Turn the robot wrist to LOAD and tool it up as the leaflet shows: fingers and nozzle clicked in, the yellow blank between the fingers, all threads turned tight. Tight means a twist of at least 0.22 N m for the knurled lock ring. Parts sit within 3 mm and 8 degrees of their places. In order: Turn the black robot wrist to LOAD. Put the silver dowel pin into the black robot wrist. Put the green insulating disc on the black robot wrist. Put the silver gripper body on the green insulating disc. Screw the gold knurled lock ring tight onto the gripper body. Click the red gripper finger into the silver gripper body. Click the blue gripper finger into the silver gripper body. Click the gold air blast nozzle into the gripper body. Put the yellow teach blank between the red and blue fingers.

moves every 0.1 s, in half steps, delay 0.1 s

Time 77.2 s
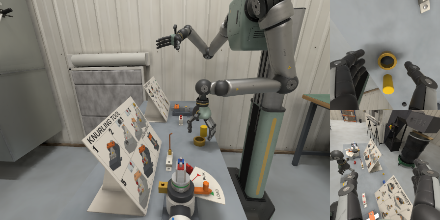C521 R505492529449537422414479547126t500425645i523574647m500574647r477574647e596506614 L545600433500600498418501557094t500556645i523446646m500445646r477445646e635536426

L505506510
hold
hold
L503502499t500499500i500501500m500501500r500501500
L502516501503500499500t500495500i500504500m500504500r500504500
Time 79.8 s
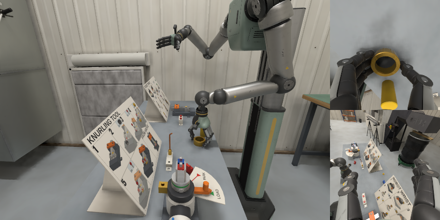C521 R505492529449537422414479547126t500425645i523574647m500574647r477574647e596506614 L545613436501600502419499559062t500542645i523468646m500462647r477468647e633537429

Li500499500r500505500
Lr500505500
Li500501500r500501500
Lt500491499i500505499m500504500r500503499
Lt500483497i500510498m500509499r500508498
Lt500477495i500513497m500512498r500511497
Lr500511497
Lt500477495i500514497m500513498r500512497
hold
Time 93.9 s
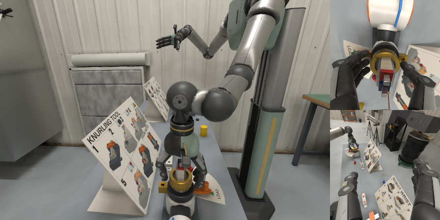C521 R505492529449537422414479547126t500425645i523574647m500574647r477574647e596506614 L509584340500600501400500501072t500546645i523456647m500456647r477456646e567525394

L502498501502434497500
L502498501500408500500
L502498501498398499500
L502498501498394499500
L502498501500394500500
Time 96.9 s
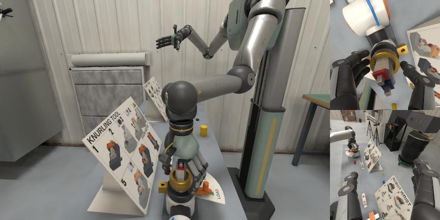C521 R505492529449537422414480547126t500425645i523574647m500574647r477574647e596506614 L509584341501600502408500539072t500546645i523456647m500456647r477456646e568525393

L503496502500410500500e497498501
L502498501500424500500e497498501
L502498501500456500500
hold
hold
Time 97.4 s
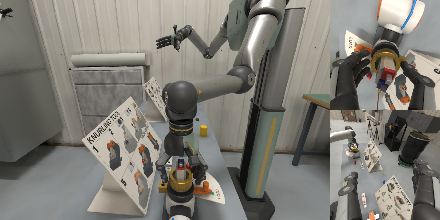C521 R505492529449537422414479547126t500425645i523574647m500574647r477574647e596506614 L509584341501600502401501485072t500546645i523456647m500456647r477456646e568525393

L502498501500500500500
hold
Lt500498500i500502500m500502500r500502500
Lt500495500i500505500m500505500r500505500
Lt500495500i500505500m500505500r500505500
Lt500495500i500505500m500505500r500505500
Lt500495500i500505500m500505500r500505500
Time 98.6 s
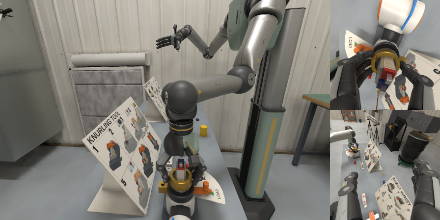C521 R505492529449537422414479547126t500425645i523574647m500574647r477574647e596506614 L509584341501600502401501485062t500542645i523468647m500462647r477468646e568525393

Li500500499r500505500
Li500499500r500504500
Lr500504500
Lt500497500i500502500m500501500r500501500
Lt500492499i500504499m500504499r500503499
Lt500487498i500507499m500507499r500505499
L502498501500502500500t500487498i500507499m500507499r500506499
L502498501500516500500t500486498i500508499m500508499r500507499
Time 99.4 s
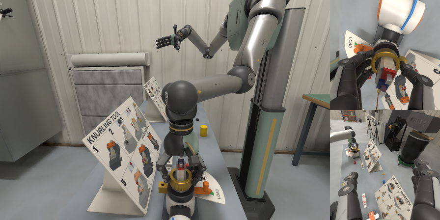C521 R505492529449537422414479547126t500425645i523574647m500574647r477574647e596506614 L509584341501600502401501485059t500539644i523468646m500463646r477473646e568525393

L503498499500530500500m500509499
L503498499499536502500
L503498499501542503500r500507498
L503498499502566501500
L503498499500590500500
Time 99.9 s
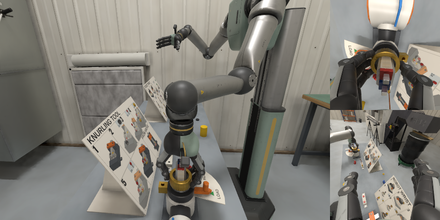C521 R505492529449537422414479547126t500425645i523574647m500574647r477574647e596506614 L509584341501600502404501528058t500539644i523469647m500463646r477473646e570527395

L501498498499602502500
L500498500501604503500
L500498500501606503500
L500498500501606503500
L500498500501606503500
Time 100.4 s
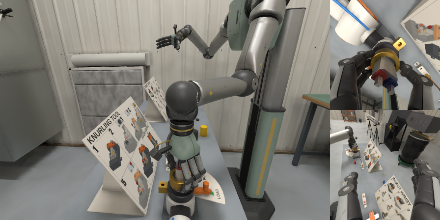C521 R505492529449537422414479547126t500425645i523574647m500574647r477574647e596506614 L510584340501600502461499592058t500539644i523469647m500463646r477473646e574530398

L500498500501606503500
L499498502500606500500
L499498502500604500500
L499498502502606501500
L498498503502604501500
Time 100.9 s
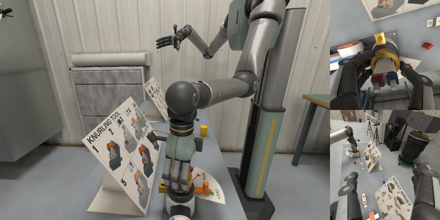C521 R505492529449537422414479547126t500425645i523574647m500574647r477574647e596506614 L510584340501600501566498575058t500539645i523469647m500463646r477473646e574532400

L498498503502604501500
L500498504502604501500
L500498504502606501500
L500498504502606501500
L501498506500604500500
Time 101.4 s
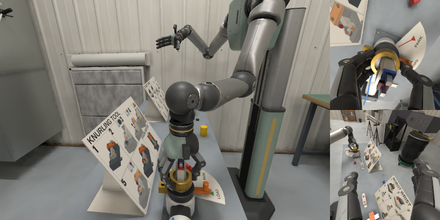C521 R505492529449537422414479547126t500425645i523574647m500574647r477574647e596506614 L509584340501600501599500484058t500539645i523469647m500463646r477473646e573531401

L501498506500604500500
L501498506502606501500
L502498504502604501500
L502498504500604500500
L504498505500604500500
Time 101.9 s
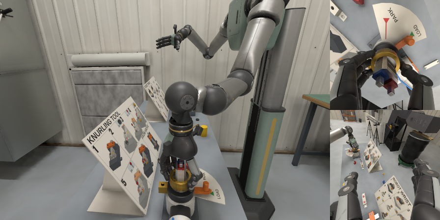C521 R505492529449537422414479547126t500425645i523574647m500574647r477574647e596506614 L509584340501600501548501412058t500539645i523469647m500464646r477473646e569529399

L505498503502604501500
L503498502502606501500
L503498502500604500500
L504498500500604500500e493488486
L504498500502604501500e499496494
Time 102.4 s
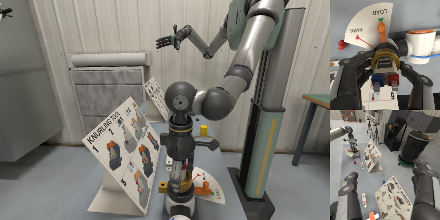C521 R505492529449537422414479547126t500425645i523574647m500574647r477574647e596506614 L509585341501600501451501413058t500539645i523469647m500464646r477473646e566525395

L504498500501604503500e499496494
L503498499501602503500e497494491
L503498499500604500500e494492487
L503498499499592502500e496492488
L501498498501572503500
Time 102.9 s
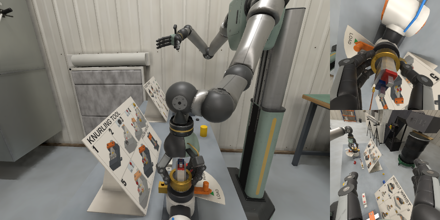C521 R505492529449537422414479547126t500425645i523574647m500574647r477574647e596506614 L509585341501600502400501493058t500539645i523469647m500464646r477473646e565524393

L501498498500542500500
L501498498500514500500
hold
hold
Lt500493500i500504500m500504500r500503500
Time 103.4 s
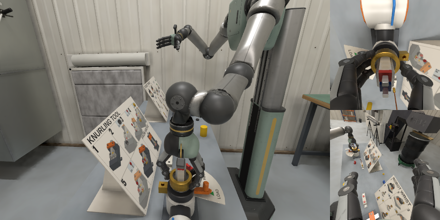C521 R505492529449537422414479547126t500425645i523574647m500574647r477574647e596506614 L510585341501600502402501520060t500540645i523469647m500463647r477473646e565523391

Lt500501500i500501500m500501500r500501500
Li500499500m500499500r500499500
hold
Lt500501500i500499500m500499500r500499500
Li500499500m500499500r500499500
Lt500505500i500494500m500495500r500495500
Lt500507500i500487500m500492500r500487500
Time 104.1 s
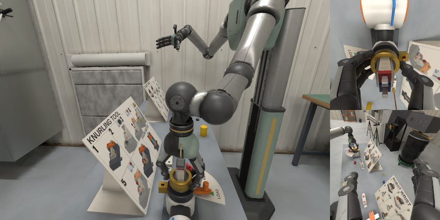C521 R505492529449537422414479547126t500425645i523574647m500574647r477574647e596506614 L509585340501600502402501519067t500543645i523464647m500459647r477468646e565523391

Lt500505500i500490500m500495500r500483500
Lt500502500m500498500r500489500
Lt500499500m500501500r500496500
Lr500501500
L503498502500492500500r500501500
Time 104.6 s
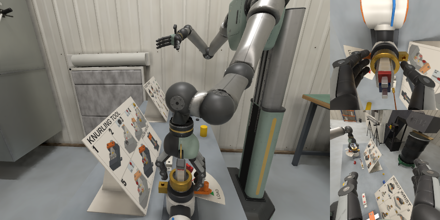C521 R505492529449537422414479547126t500425645i523574647m500574647r477574647e596506614 L509585340501600502402501518072t500546645i523456647m500456647r477456647e565523391

L502498501500476500500
L502498501500466500500
L502496501498464499500
L502496501498448499500
L502498501500420500500
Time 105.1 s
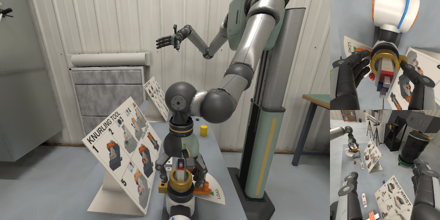C521 R505492529449537422414479547126t500425645i523574647m500574647r477574647e596506614 L509585340501600502403502477072t500546645i523456647m500456647r477456647e566524393

L502498501500402500500
L502498501498396499500
L502498501498396499500
L502496501498396499500
L502498501500396500500
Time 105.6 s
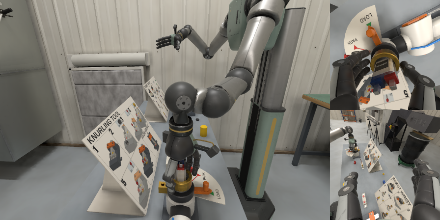C521 R505492529449537422414479547126t500425645i523574647m500574647r477574647e596506614 L509584340501600502458502409072t500546645i523456647m500456647r477456647e569529398

L502498501500396500500
L502498501498398499500
L502498501498396499500
L503498499498396499500
L501498498498394499500
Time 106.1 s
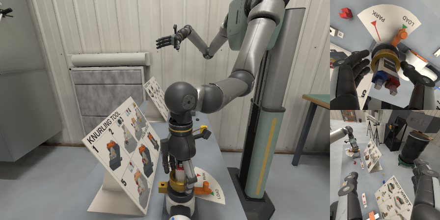C521 R505492529449537422414479547126t500425645i523574647m500574647r477574647e596506614 L509585340502600501554500416072t500546645i523456647m500456647r477456647e572531401

L503498499499396502500
L503498499499396502500
L503498499498396499500
L503498499498394499500
L503498502500394500500
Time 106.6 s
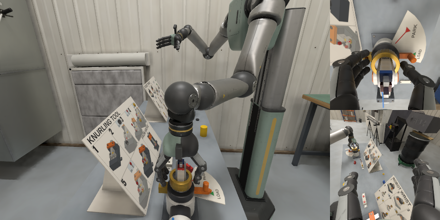C521 R505492529449537422414479547126t500425645i523574647m500574647r477574647e596506614 L509585340501600501600499501072t500546645i523456647m500456647r477456647e574531401

L503498502500396500500
L503498499500396500500
L503498499500396500500
L503498502498396499500e489488484
L503498502498396499500
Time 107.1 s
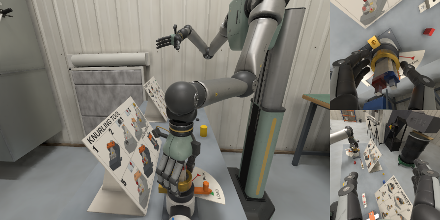C521 R505492529449537422414479547126t500425645i523574647m500574647r477574647e596506614 L509584340501600501543498590072t500546645i523456647m500456647r477456647e573530398

L503498502500396500500
L502498501500396500500
L501498503500396500500
L503498502498394499500
L502498501498394499500
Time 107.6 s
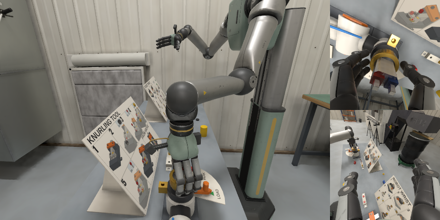C521 R505492529449537422414479547126t500425645i523574647m500574647r477574647e596506614 L510585341501600501455499589072t500546645i523456647m500456647r477456647e569527395

L502498501500398500500e481486493
L502498501500396500500e491494496
L502498501500396500500e497498501
L501498503500404500500e497500501
L502498501500416500500e496498500
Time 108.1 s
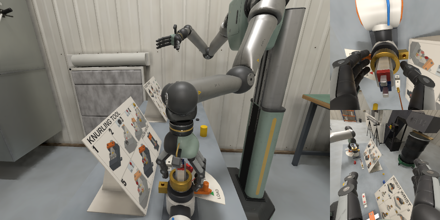C521 R505492529449537422414479547126t500425645i523574647m500574647r477574647e596506614 L509585341501600501400501504072t500546645i523456647m500456647r477456647e567525394

L502498501500440500500
L502498501500474500500e499498502
hold
hold
hold
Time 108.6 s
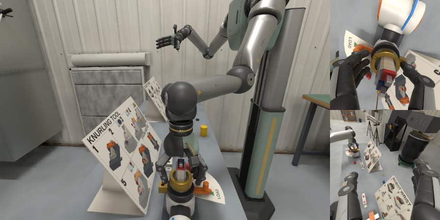C521 R505492529449537422414479547126t500425645i523574647m500574647r477574647e596506614 L509585341501600501401501485072t500546645i523456647m500456647r477456647e567525394

Lt500496500i500503500m500503500r500503500
Lt500495500i500505500m500505500r500505500
Lt500495500m500505500r500505500
Lt500495500i500505500m500505500r500505500
Lt500495500i500505500m500505500r500505500
Lt500501500i500505500m500505500r500505500
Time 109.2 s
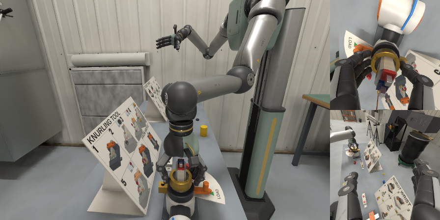C521 R505492529449537422414479547126t500425645i523574647m500574647r477574647e596506614 L509585341501600501401501485061t500540645i523463647m500462647r477463647e567525394

Lt500501500i500505500m500501500r500505500
Li500505500m500499500r500505500
Li500505500r500505500
Li500505500r500505500
Li500501500r500505500
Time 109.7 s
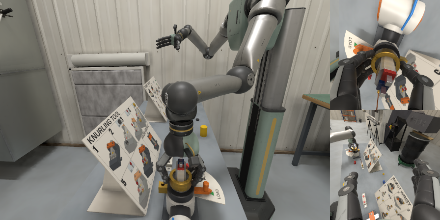C521 R505492529449537422414479547126t500425645i523574647m500574647r477574647e596506614 L509585341501600501401501485063t500542645i523469647m500462647r477470647e567526394

Lr500505500
Lt500499500i500501500r500501500
Lt500494500i500504499m500503500r500502500
Lt500489499i500507499m500506500r500504499
Lt500486498i500509498m500507499r500507498
L502498501500508500500
L502498501500524500500t500486498i500510498m500508499r500508498
L502496501502534501500
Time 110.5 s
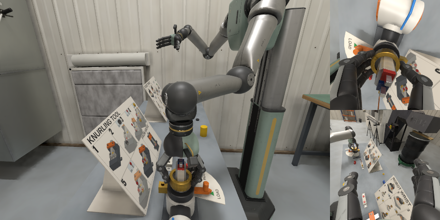C521 R505492529449537422414479547126t500425645i523574647m500574647r477574647e596506614 L509585341501600502400501497059t500539645i523469647m500463647r477473646e568526394

L502496501502536501500
L502498501499552502500
L502498501499580502500
L503496499502600501500
L500498500502606501500
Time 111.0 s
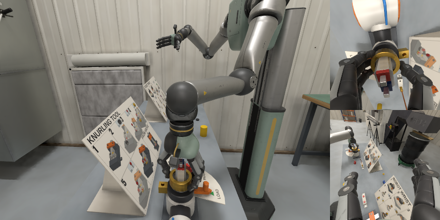C521 R505492529449537422414479547126t500425645i523574647m500574647r477574647e596506614 L510585341502600502422500562059t500539645i523469647m500463647r477472646e571528396

L500498500499606502500
L500496500501606503500
L500498500501604503500
L500498500501604503500
L499496502501606503500
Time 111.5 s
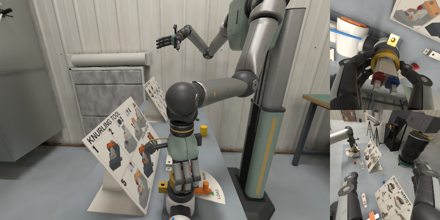C521 R505492529449537422414479547126t500425645i523574647m500574647r477574647e596506614 L510585340501600502511498599059t500539645i523469647m500463647r477472646e574531399

L499498502502606501500
L499498502500604500500
L499498502501606503500
L498498503502604501500
L500498504500604500500
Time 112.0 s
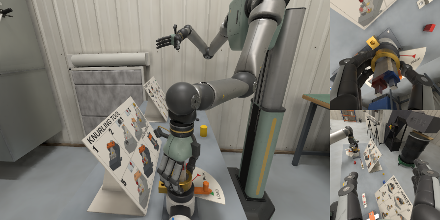C521 R505492529449537422414479547126t500425645i523574647m500574647r477574647e596506614 L509585340501600501590498544059t500539645i523470647m500463647r477473646e574532401

L500498504502604501500
L500498504502606501500
L500498504502606501500
L501498506500606500500
L502498504500604500500
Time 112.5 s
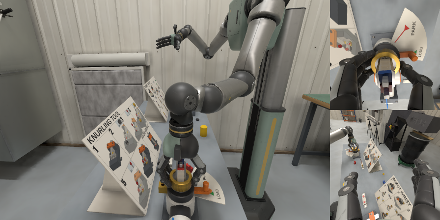C521 R505492529449537422414479547126t500425645i523574647m500574647r477574647e596506614 L509585340501600501585500447058t500540645i523470647m500464647r477473646e572531400

L502498504502606501500
L502498504502606501500
L502498504500602500500
L503498502500604500500
L503498502502604501500
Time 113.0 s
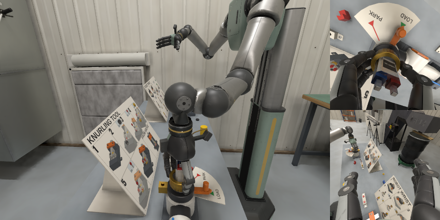C521 R505492529449537422414479547126t500425645i523574647m500574647r477574647e596506614 L509585340501600501500501400058t500540645i523470647m500464647r477473646e569528397

L503498502502604501500
L504498500501604503500
L504498500501604503500e497492491
L503498499500606500500e498498499
L503498499500604500500e499496494
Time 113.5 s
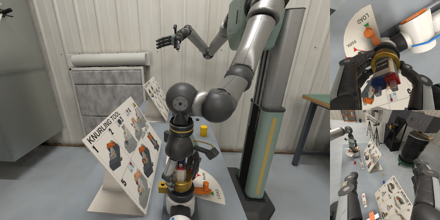C521 R505492529449537422414479547126t500425645i523574647m500574647r477574647e596506614 L509585341501600502415502447058t500540645i523470647m500464647r477473646e566525394

L503498499499606502500
L503498499499598502500e497490486
L502496497500586500500
L501498498502560501500r500505500e496490488
L501496498501528503500
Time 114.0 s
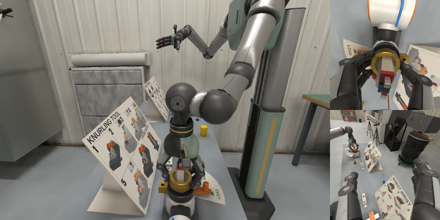C521 R505492529449537422414479547126t500425645i523574647m500574647r477574647e596506614 L510585341501600502401501515058t500539645i523469647m500463647r477474646e566523391

L501496498499508502500
L500498496
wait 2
Lt500493499i500506499m500504499r500501499
Lt500501500i500501500m500501500r500501500
Li500499500m500499500r500499500
Lt500501500
Lt500501500i500499500m500499500r500499500
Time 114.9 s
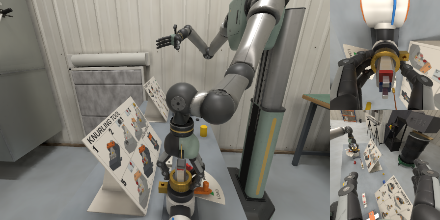C521 R505492529449537422414479547126t500425645i523574647m500574647r477574647e596506614 L510585341501600502402500519062t500541645i523467647m500462647r477473647e566523391

L500498496500500500500t500501500i500499500m500499500r500499500
Lt500505500i500495500m500495500r500496500
Lt500509500i500490500m500492500r500488500
Lt500507500m500494500r500484499
Lt500503500m500498500r500486499
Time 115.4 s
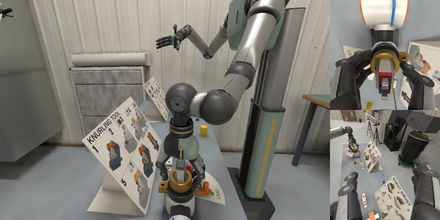C521 R505492529449537422414479547126t500425645i523574647m500574647r477574647e596506614 L509585340501600502402501519076t500548645i523458647m500455647r477459647e566523391

Lt500499500m500501500r500494500
Lt500498500r500499500
L503496502500492500500t500497500
L503496502500480500500t500498500m500501500r500501500
L502498501500472500500
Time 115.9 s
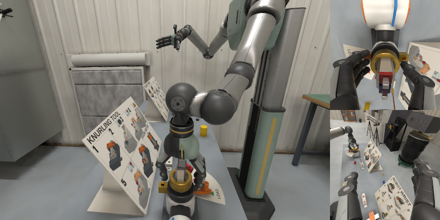C521 R505492529449537422414479547126t500425645i523574647m500574647r477574647e596506614 L509585340501600502401501512073t500546645i523457647m500456647r477456646e566523392

L502498501498468499500
L502498501498454499500
L501498503500430500500
L502498501500416500500
L502498501498410499500
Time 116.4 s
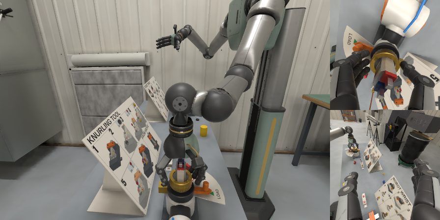C521 R505492529449537422414479547126t500425645i523574647m500574647r477574647e596506614 L509585340501600502413502451072t500546645i523457647m500456647r477456646e567526395

L502498501498416499500
L502496501500428500500
L502498501500450500500
L502498501500478500500
L503498499
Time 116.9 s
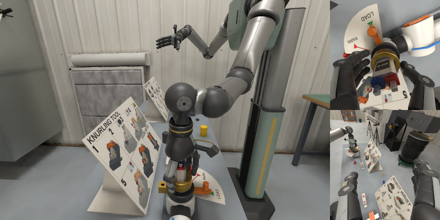C521 R505492529449537422414479547126t500425645i523574647m500574647r477574647e596506614 L509585340501600502445502416072t500546645i523457647m500456647r477456647e569528398

hold
hold
Lt500497500i500503500m500503500r500504500
Lt500495500i500505500m500505500r500505500
Lm500505500r500505500
Lt500495500i500505500m500505500r500505500
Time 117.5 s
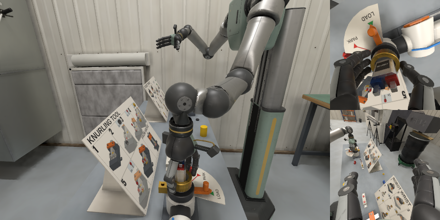C521 R505492529449537422414479547126t500425645i523574647m500574647r477574647e596506614 L509585340501600502445502416065t500542645i523461647m500460647r477460647e569528398

Lt500495500i500505500m500505500r500505500
Lt500495500i500505500m500505500r500505500
Lt500501500i500505500m500500499r500505500
Li500506500r500505500
Li500506500r500505500
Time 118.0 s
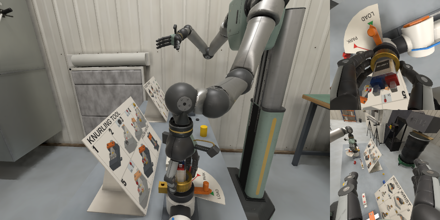C521 R505492529449537422414479547126t500425645i523574647m500574647r477574647e596506614 L509585340501600502445502416063t500541645i523468647m500461646r477468647e569528398

Li500506499r500505500
Li500501500r500505500
Lm500500501r500505500
Lt500496499i500503499m500502500r500501499
Lt500491499i500506499m500504500r500503499
Lt500486498i500508498m500507499r500506498
Li500509498
Lt500486498i500510498m500508500r500508499
hold
Lm500507499
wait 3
L502498501499504502500
L502498501499514502500
